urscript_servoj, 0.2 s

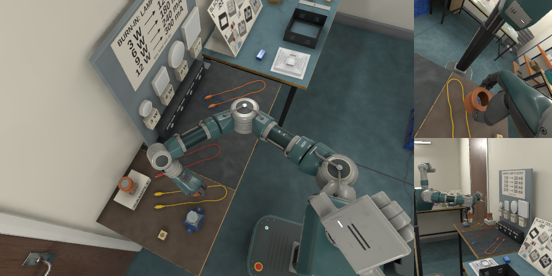R joints 80 30 -80 78 116 -107 -109, 489 -77 169, -1 1 -100, -96 29 1, 50, tips 15 13 124, 24 78 126, 6 79 125, -10 42 56, -22 42 51. Torso joints 703. Base. Camera 299 145 1185, 18 -38 -91, -95 -29 -7
servoj([1.3923, 0.5162, -1.3982, 1.3669, 2.0174, -1.8709, -1.9044])
rq_move(122)
set_thumb([0.015, 0.013, 0.124])
set_index([0.024, 0.078, 0.126])
set_middle([0.006, 0.079, 0.125])
set_ring([-0.010, 0.042, 0.056])
set_little([-0.022, 0.042, 0.051])
set_torso([0.703])
set_base([0.000, 0.000, 0.0000])

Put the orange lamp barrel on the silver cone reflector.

servoj([1.4799, 0.3634, -1.5579, 1.3203, 2.0677, -1.8592, -2.0525])
rq_move(161)
set_thumb([0.017, 0.034, 0.121])
set_index([0.023, 0.066, 0.123])
set_middle([0.006, 0.069, 0.122])
set_ring([-0.010, 0.043, 0.056])
set_little([-0.021, 0.041, 0.051])
set_torso([0.707])
set_base([0.000, 0.000, -0.0002])
